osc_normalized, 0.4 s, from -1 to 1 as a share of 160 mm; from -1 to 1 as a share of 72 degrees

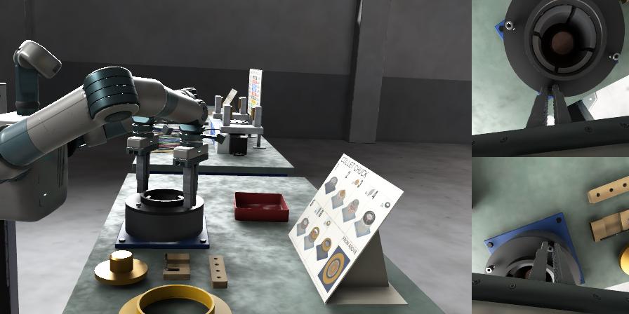R 556 -64 118, 1 0 -100, -31 -95 0, 12. L 388 52 117, -1 -1 -100, -19 -98 1, 11. Base. Camera 756 -1365 520, -6 98 -20, 100 7 5

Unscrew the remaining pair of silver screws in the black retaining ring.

[0.001, 0.004, 0.002, -0.002, 0.002, 0.705, 1.00, -0.002, -0.002, 0.002, -0.004, -0.004, 0.713, 1.00, 0.000, 0.000, 0.000]
